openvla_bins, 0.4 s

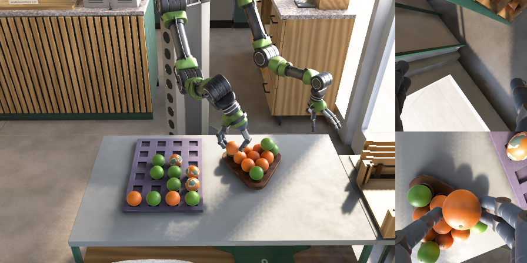R 129 52 1408, 1 81 59, -90 -25 35, 44, tips 0 -31 145, 12 31 146, -12 30 147. L 609 -17 1848, 36 92 12, -50 8 86, 126, tips 0 75 145, 12 -74 147, -12 -74 147. Camera 1781, -1 -81 -59

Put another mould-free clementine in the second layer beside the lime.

186 119 142 128 120 123 60 128 128 128 128 128 128 128 128 128 128 128 128 128 128 128 255 128 128 128 128 128 128 128 128 128
